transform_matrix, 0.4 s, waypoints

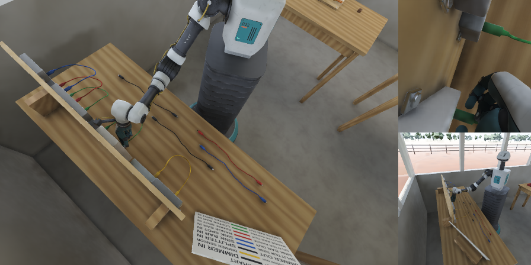R 580 -447 85, 66 35 -66, -39 -59 -71, 14, tips 17 27 107, 17 68 108, 7 43 70, -10 41 61, -22 40 55. Base. Camera 812 -128 1009, -39 2 -92, -20 97 11
matrix: 0.642 -0.387 0.662 0.580 -0.723 -0.593 0.354 -0.447 0.256 -0.706 -0.660 0.085; gripper: 0.014; thumb: 0.017 0.027 0.107; index: 0.017 0.068 0.108; middle: 0.007 0.043 0.070; ring: -0.010 0.041 0.061; little: -0.022 0.040 0.055
base: 0.000 0.000 0.000

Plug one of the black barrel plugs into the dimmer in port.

matrix: 0.670 -0.365 0.646 0.555 -0.689 -0.629 0.360 -0.451 0.275 -0.686 -0.674 0.110; gripper: 0.013; thumb: 0.017 0.028 0.106; index: 0.017 0.067 0.108; middle: 0.007 0.043 0.074; ring: -0.010 0.041 0.065; little: -0.021 0.039 0.060
